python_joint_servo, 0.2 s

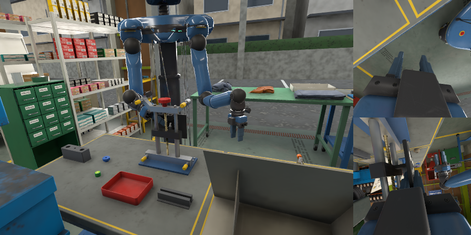R joints -10 9 104 49 -80 126, 541 29 920, 29 80 -53, -94 34 0, 12. L joints 25 12 98 0 -108 -88, 471 397 801, 3 2 -100, -89 -46 -3, 44. Torso joints 633. Base. Camera 1414 147 1231, -95 -6 -31, -5 100 -4
right.servo_j([-0.167, 0.162, 1.820, 0.849, -1.396, 2.195])
right.gripper.move(0.012)
left.servo_j([0.434, 0.212, 1.709, -0.002, -1.889, -1.529])
left.gripper.move(0.044)
torso.move(0.633)
base.move(0.000, 0.000, 0.000)

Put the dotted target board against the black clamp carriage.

right.servo_j([-0.167, 0.164, 1.804, 0.854, -1.385, 2.184])
right.gripper.move(0.000)
